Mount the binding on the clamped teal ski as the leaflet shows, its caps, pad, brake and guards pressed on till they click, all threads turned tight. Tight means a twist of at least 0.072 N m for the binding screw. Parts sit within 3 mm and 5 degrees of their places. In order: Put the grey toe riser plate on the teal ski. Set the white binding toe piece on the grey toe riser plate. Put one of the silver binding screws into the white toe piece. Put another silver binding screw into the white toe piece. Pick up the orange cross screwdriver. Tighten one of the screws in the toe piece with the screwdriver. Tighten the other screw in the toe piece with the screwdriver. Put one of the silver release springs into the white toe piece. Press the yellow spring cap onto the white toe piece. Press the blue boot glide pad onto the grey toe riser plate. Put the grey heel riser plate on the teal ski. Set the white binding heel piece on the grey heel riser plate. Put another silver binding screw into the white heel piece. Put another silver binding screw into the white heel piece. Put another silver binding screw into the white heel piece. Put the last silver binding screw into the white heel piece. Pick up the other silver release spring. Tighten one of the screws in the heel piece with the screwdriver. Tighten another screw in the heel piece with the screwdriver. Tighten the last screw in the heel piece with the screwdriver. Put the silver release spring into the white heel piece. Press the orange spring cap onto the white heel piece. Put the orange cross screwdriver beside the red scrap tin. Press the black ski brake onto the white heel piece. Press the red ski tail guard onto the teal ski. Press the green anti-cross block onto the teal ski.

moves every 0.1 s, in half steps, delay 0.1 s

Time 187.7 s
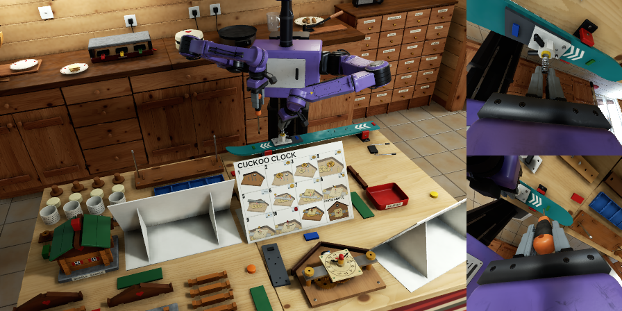C535 R513701633500600500444500417033e441647673 L540736645475587544413500450012e635669621

hold
hold
hold
L498500496
hold
hold
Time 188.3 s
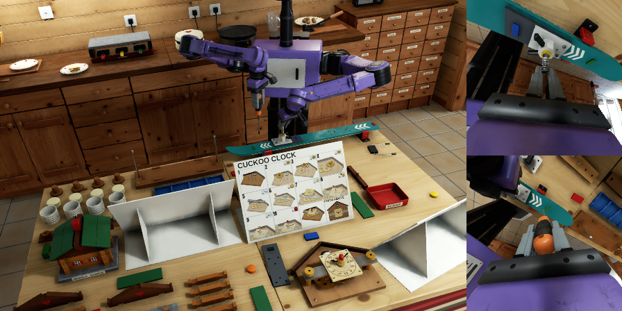C535 R514701633500600500444500417033e441647673 L540736645475586544413500450012e635669621

hold
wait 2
L500506497
L501510498
L500512500
L500512500
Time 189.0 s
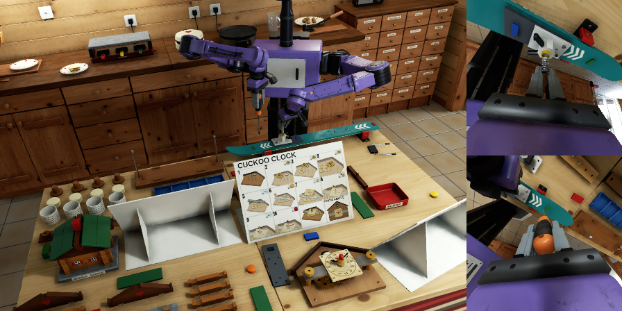C535 R513701633500600500444500417033e441647673 L540736645475586544413500450012e635669621

L500514497
L500514497
L500516497
L500516497
L500516497
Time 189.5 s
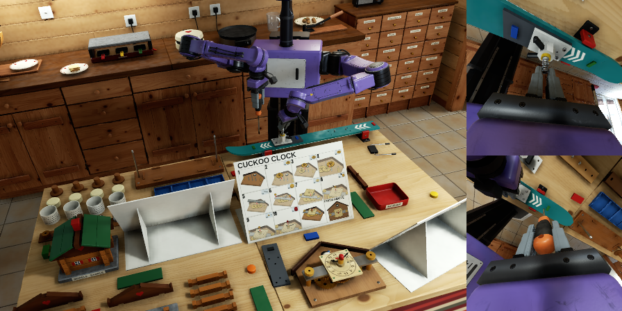C535 R513701633500600500444500417033e441647673 L540738645475586544413500450012e634670621

L500516497
R500502497 L500502497
hold
hold
hold
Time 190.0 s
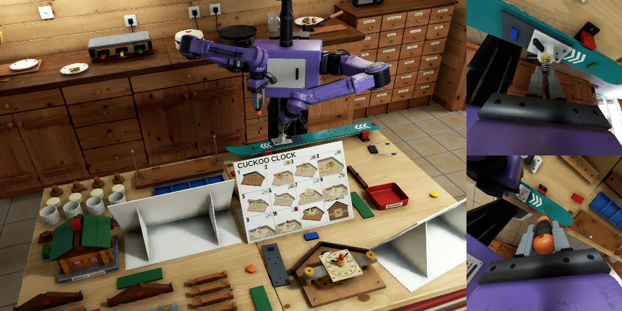C535 R513701633500600500444500417033e441647673 L540739645475586544413500450012e634671621

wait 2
L500504497
L501506496
hold
L501506498
L500506500498500499500
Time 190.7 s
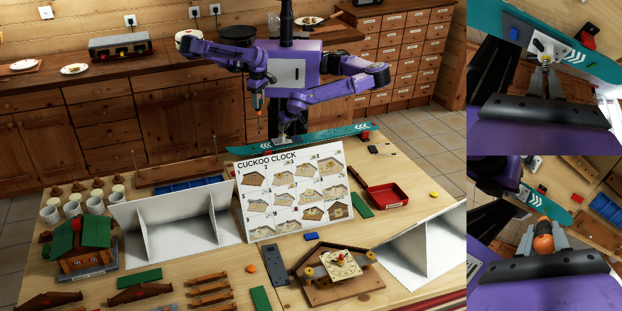C535 R513701633500600500444500417033e441647673 L540739645475586544413500450012e634671621

hold
L497506500
hold
L497506498
L496506495
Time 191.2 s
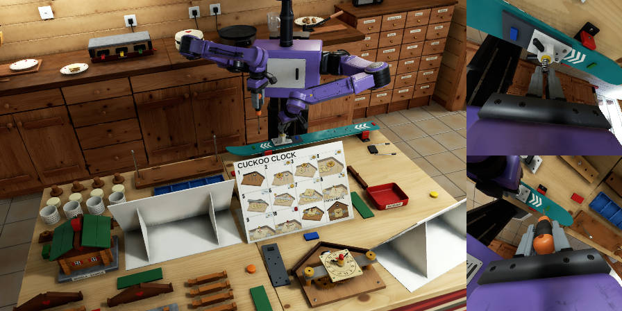C535 R513701633500600500444500417033e441647673 L540739645475587543413500450012e634670620

L498506493
L500506493
L504504495
L504502498
L504502501
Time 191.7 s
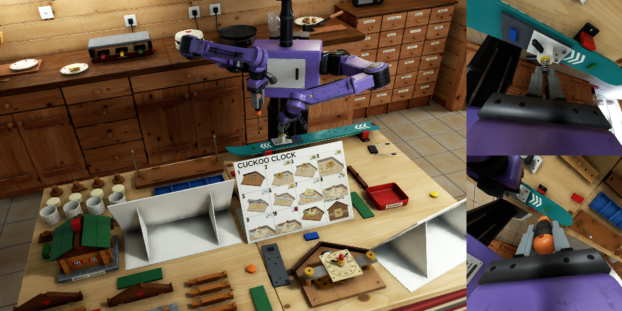C535 R513701633500600500444500417033e441647673 L540740645475587543413500450012e634670620

L502502501
L500502503
L498502503
L494502501
L494502498
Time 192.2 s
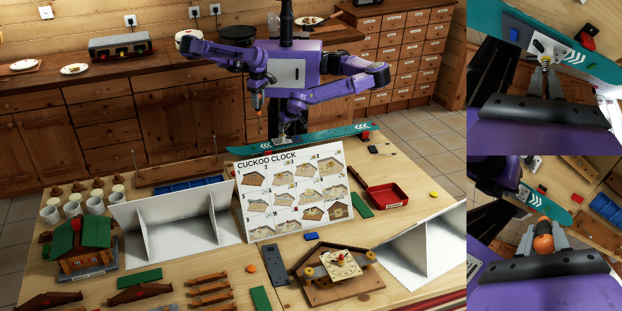C535 R513701633500600500444500417033e441647673 L540740645475587543413499450012e634670621

L497502498
L501502496
hold
hold
hold
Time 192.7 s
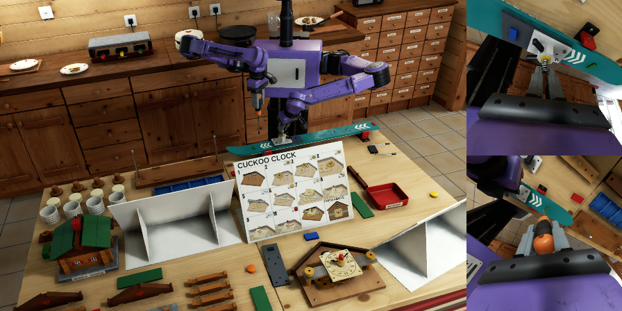C535 R513701633500600500444500417033e441647673 L540740645475587543413500450012e634670620

L500504497
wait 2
L500504497
L500508497
L500512497
L500514497
L500514497
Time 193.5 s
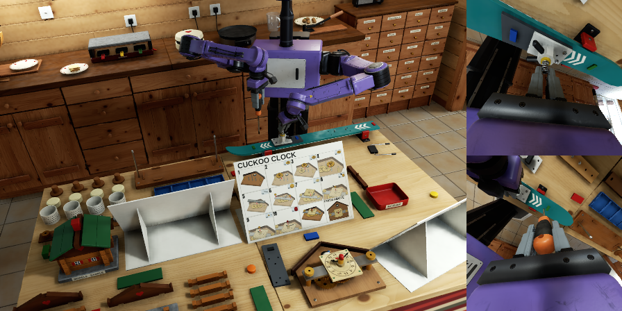C535 R513701633500600500444500417033e441647673 L540741645475587543413500450012e634670620

L500514497
L500514497
L500514497
L500512497
hold
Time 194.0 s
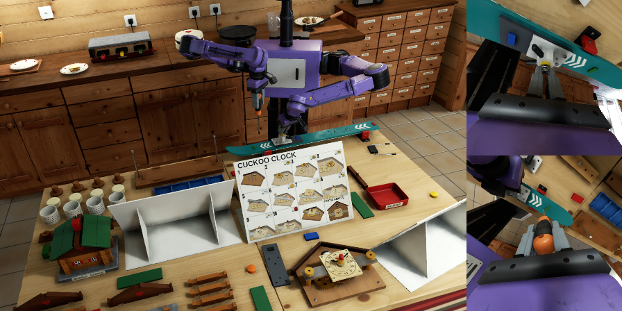C535 R513701633500600500444500417033e441647673 L540743645475587543413500450012e634672620

L498506499
hold
hold
hold
L500502497500500500510
L500502497500500500507
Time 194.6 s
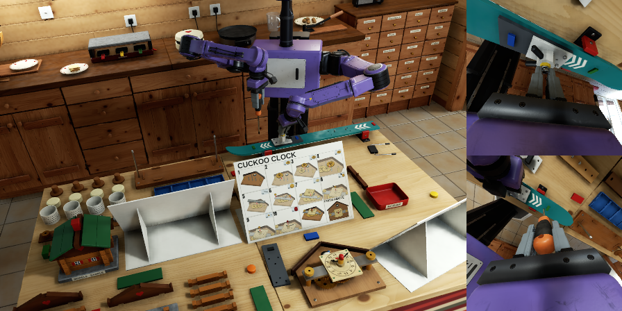C535 R513701633500600500444500417033e441647673 L540744645475587543413500450012e633672620

hold
hold
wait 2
L518484483500490500523
L541468466498480499500
L571466443497464498500e603478553
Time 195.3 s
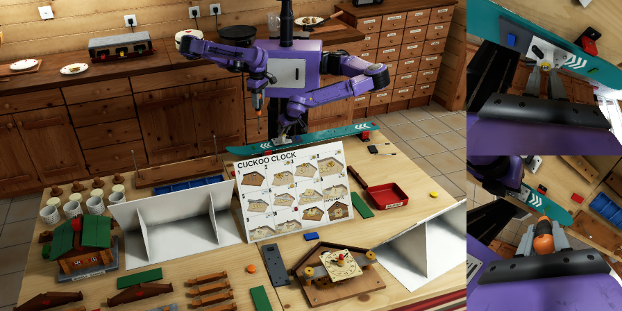C535 R513701633500600500444500417033e441647673 L541743645475587543414500449024e634671620

L593480430497454498500e624492571
L608494421498446496500e630504586
L613500417498444496500e625512597
L615502414496442495500e614520604
L615504414498442493500e605528607
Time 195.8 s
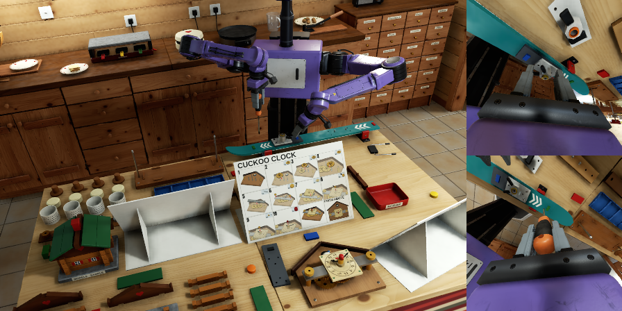C535 R514701633500600500444500417033e441647673 L559738631464588531434500425042e656670634

L615506414498442493500
L616506412498442493500
L619506412498440493500
L619506412499440492500
L619506412500440493500
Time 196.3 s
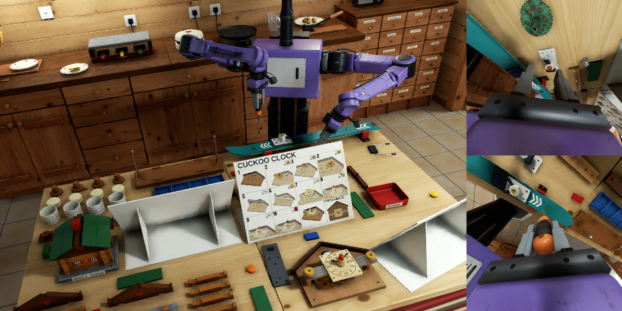C535 R513701633500600500444500417033e441646673 L583738614458590512471499404042e673676652

L620506410500442493500
L622506412500442493500
L624506413502442491500
L624506413502440491500
L624506413502440494500
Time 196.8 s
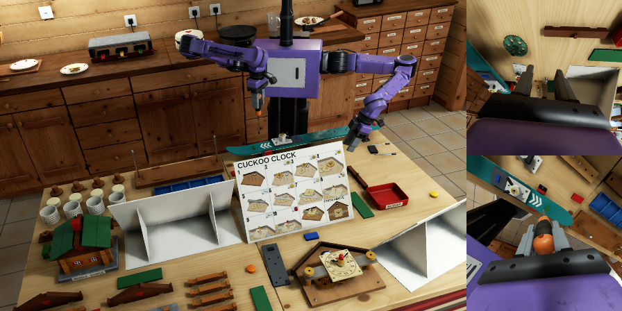C535 R513701633500600500444500417033e441646673 L611739595461592494516500401042e679681665

L624506413502440494500
L625506411502442494500
L625506411503442492500
L625504414503442492500
L625504414503440492500
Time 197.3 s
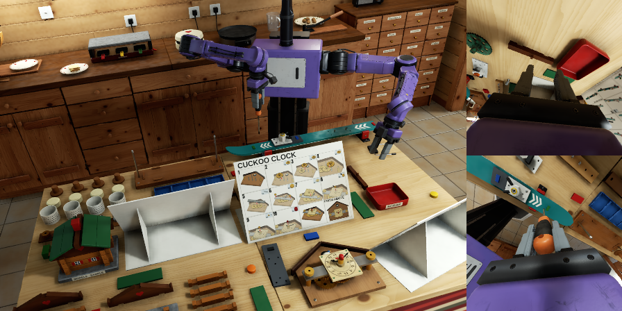C535 R513701633500600500444500417033e441646673 L634739579469593482552501414042e679681665

L625504414504440495500
L625506414504440495500
L627506415504440495500e485490466
L627512415504440495500e478488456
L623522417505440496500e470492447
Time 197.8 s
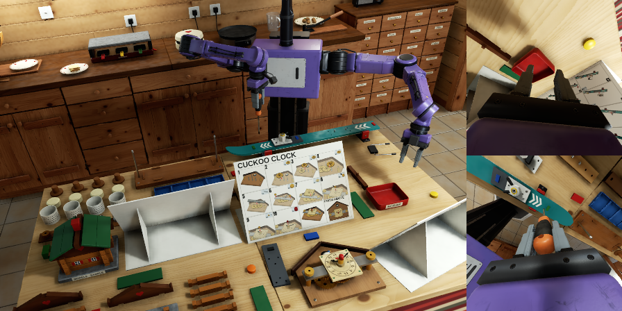C535 R513701633500600500444500417033e441647673 L662739561483595474585501447042e674677654

L610548425505442496500
L593576437505444496500
L563592457504456495500
L535594474501470496500
L516568485
